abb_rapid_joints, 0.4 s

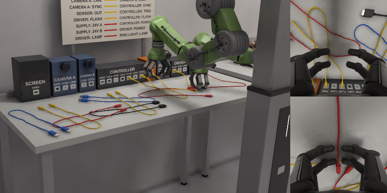R joints -25 -36 74 65 47 -131 -90, 387 -53 -3, 0 0 -100, -96 29 0, 14, tips 19 -16 130, 18 14 130, -18 14 130, -18 -13 129. L joints 0 -35 85 66 115 154 25, 427 195 85, 0 0 -100, 0 100 0, 40, tips 18 28 130, 18 -27 130, -18 -27 130, -18 27 130. Torso joints 722. Base. Camera -953 1305 551, 76 -57 -30, -60 -80 2
T_ROB_R: MoveAbsJ [-25.2,-35.9,74.2,65.2,47.4,-130.6,-90.3], vmax, fine, tool0;
T_ROB_R: g_MoveTo 13.9;
T_ROB_R: Set_thumb [18.9,-16.0,129.8];
T_ROB_R: Set_index [18.4,13.9,130.0];
T_ROB_R: Set_middle [-18.4,14.1,129.7];
T_ROB_R: Set_ring [-18.4,-13.4,129.0];
T_ROB_L: MoveAbsJ [-0.3,-35.1,84.6,65.7,114.5,154.5,24.6], vmax, fine, tool0;
T_ROB_L: g_MoveTo 39.7;
T_ROB_L: Set_thumb [18.4,28.2,130.3];
T_ROB_L: Set_index [18.4,-27.5,130.4];
T_ROB_L: Set_middle [-18.4,-27.4,130.4];
T_ROB_L: Set_ring [-18.4,27.5,130.4];
Set_torso [722.4];
Set_base [0.0,0.0,0.0];

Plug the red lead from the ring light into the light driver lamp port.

T_ROB_R: MoveAbsJ [-25.5,-35.4,74.1,64.7,47.4,-130.4,-90.1], vmax, fine, tool0;
T_ROB_R: g_MoveTo 15.7;
T_ROB_R: Set_thumb [18.8,-16.5,129.9];
T_ROB_R: Set_index [18.4,16.1,130.7];
T_ROB_R: Set_middle [-18.4,16.2,130.7];
T_ROB_R: Set_ring [-18.4,-16.5,131.1];
T_ROB_L: MoveAbsJ [-0.3,-35.0,84.6,65.5,114.6,154.5,24.6], vmax, fine, tool0;
T_ROB_L: g_MoveTo 39.9;
T_ROB_L: Set_thumb [18.4,28.4,130.0];
T_ROB_L: Set_index [18.4,-27.7,130.4];
T_ROB_L: Set_middle [-18.4,-27.7,130.4];
T_ROB_L: Set_ring [-18.4,27.7,130.4];
Set_base [0.0,-0.1,0.0];
